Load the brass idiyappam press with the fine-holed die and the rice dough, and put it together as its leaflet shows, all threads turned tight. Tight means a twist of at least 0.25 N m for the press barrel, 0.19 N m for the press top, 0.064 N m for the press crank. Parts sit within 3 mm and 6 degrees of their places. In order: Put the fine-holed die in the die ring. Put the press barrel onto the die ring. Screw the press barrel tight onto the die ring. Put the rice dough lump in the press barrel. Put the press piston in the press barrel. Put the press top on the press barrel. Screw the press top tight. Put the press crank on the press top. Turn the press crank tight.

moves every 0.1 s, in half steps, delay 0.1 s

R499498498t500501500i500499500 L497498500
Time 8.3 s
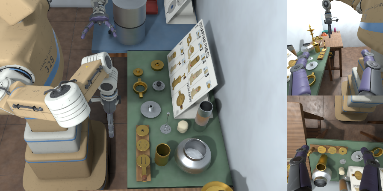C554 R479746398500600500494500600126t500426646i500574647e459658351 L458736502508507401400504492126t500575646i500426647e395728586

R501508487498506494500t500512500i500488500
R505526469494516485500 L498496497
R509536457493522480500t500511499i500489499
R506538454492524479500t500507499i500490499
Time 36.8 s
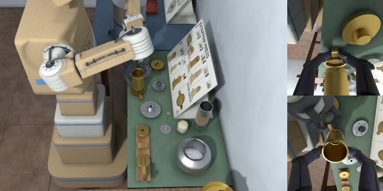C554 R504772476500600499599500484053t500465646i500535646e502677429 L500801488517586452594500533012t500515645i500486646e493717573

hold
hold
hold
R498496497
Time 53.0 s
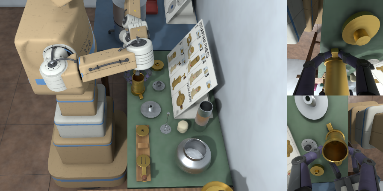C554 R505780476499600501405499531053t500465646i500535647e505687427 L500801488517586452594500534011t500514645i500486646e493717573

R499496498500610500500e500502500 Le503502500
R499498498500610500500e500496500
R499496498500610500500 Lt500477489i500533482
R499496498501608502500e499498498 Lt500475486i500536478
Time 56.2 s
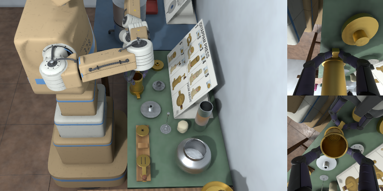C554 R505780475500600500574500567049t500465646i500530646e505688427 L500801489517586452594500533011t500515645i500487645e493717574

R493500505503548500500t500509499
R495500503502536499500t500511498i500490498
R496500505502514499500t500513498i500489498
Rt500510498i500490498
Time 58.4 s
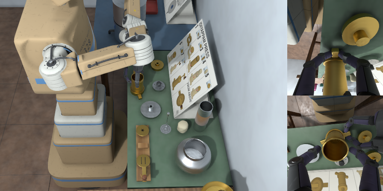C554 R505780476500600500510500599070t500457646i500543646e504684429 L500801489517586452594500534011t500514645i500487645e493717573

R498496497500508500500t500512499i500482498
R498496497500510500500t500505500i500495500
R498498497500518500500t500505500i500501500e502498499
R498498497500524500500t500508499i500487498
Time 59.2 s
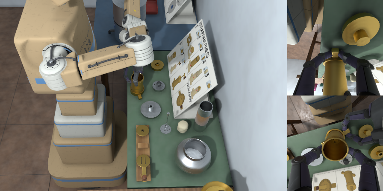C554 R505780476500600500527500596053t500465646i500534646e504685428 L500801489517586452594500534011t500514645i500487645e493717573

R497498500500506500500t500526493i500462487
R496498498500534500500t500525493i500463488
R498496497500558500500t500524493i500465488
R499496498503544500500i500467489
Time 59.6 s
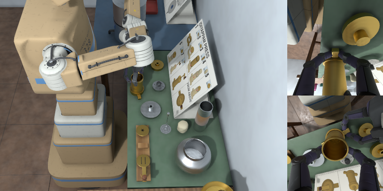C554 R504780475500600500542500591051t500465646i500533646e504686428 L500801489517586452594500533011t500515645i500487645e493717573

R498498501t500522494i500469490
Rt500520495i500474492
Rt500518496i500477494
R497498502500506500500t500516497i500479495
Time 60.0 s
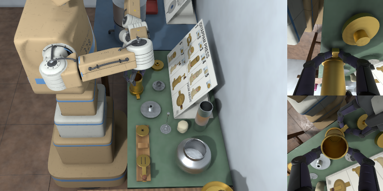C554 R505780475500600501554500584050t500465646i500531646e505687427 L500801489517586452594500533011t500515645i500487645e493717574

R497498502500530500500t500515497i500480495
R497498502502552499500i500481496
R495500503502540499500t500514497i500484496
R493500505t500512498i500489498
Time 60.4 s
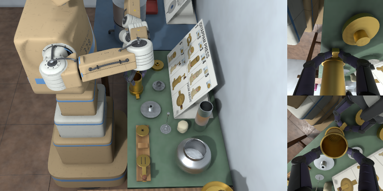C554 R505780474500600500569500572046t500465646i500528646e505688427 L500801489517586452594500533011t500515645i500487645e493717574

Rt500508499i500495499
Rt500506500i500498500
R495502506503506500500t500503500i500501500
R495502506503524500500t500503500i500502500
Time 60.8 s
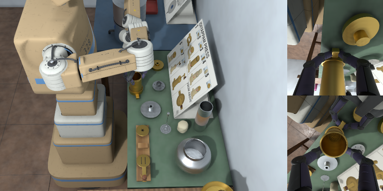C554 R505780474500600500574500567047t500465646i500529646e505689427 L499801489517586452594500533011t500515645i500487645e493717574

R495500503502542499500e501506502
R497498502502532499500t500508499i500494499
Rt500514497i500484497
Rt500521494i500472492
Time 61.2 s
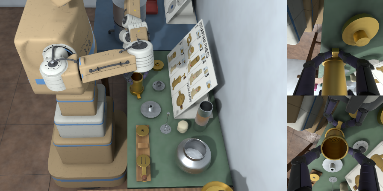C554 R504780475500600500586500550053t500464646i500534646e505690426 L500801489517586452594500533011t500514645i500487645e493717574

Rt500526493i500466489
Rt500519496i500474493
Rt500506499i500491498
R498496501500496500500t500498500i500501500
R498496501500492500500t500496500i500504500
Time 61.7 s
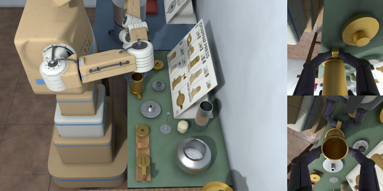C554 R504780475500600500586500550052t500465646i500533646e505690426 L500801489517586452594500533011t500514645i500487645e493717574

R496496501502488499500t500495500i500505500
R497496500502472499500t500493500i500509500
R499496498500452500500t500495500i500507500
R499498498498430501500t500498500i500504500
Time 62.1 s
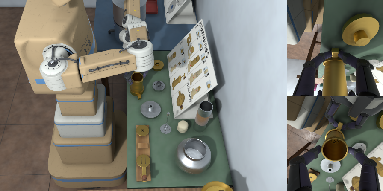C554 R504780476500600501579499561063t500459646i500538646e505689426 L500801489517586452594500534011t500514645i500487645e493717573

R497498500500416500500e496478508
R497496500500410500500
R496496498499416498500
R496498498500450500500
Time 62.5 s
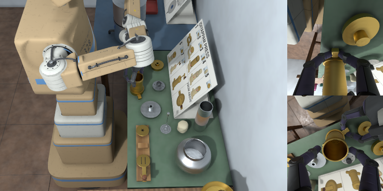C554 R504780476500600500523500597069t500456646i500542646e504684429 L500801489517586452594500534011t500514645i500486645e493717573

R499498498500484500500
hold
hold
R496498498500504500500t500506500i500495500
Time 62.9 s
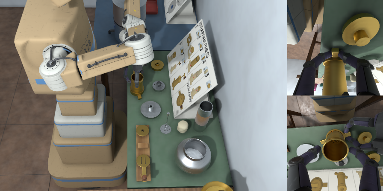C554 R504780476500600500508500600069t500456646i500542646e504684429 L500801489517586452594500534011t500514645i500486645e493717573

R496498498500506500500t500511500
R498498497500508500500t500506500i500495500
R499496498500510500500t500505500i500495500
R499496498500518500500t500499500i500495500
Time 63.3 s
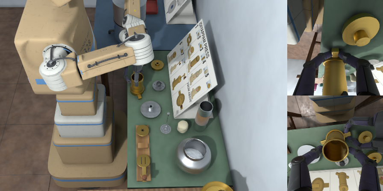C554 R504780476500600500512500599058t500464646i500538646e504684429 L500801489517586452594500534011t500514645i500486645e493717573

R499498498502524499500t500511498i500485498
R499498498502516499500t500522494i500470492
R498498497500506500500t500531490i500459485
Ri500460485
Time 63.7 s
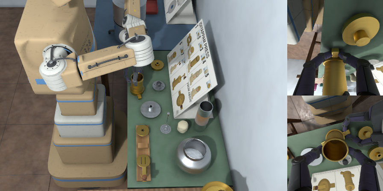C554 R504780476500600500525500597053t500465646i500535646e504685428 L500801489517586452594500534011t500514645i500487645e493717573

Rt500530490
R497496500500506500500t500527492i500463487
R497496500500534500500i500464488
R499498498500558500500t500526493i500465489
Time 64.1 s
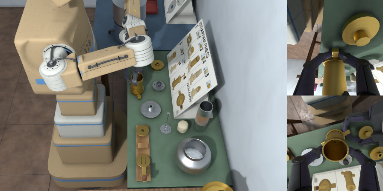C554 R504780476500600500530500595053t500466646i500535646e504686428 L500801489517586452594500533011t500514645i500487645e493717573

R499498498502546499500t500525493
Ri500468490
Rt500523494i500471491
Rt500522495i500472492
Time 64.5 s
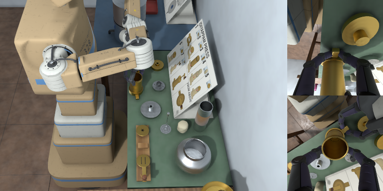C554 R504780475500600500552500585051t500466646i500534646e504687428 L500801489517586452594500533012t500515645i500487645e493717574

R498498501500506500500t500521495i500474493
R498498501500522500500e498500504
R497498502503534500500t500521495i500475493
R495498503503526500500t500520496i500477494
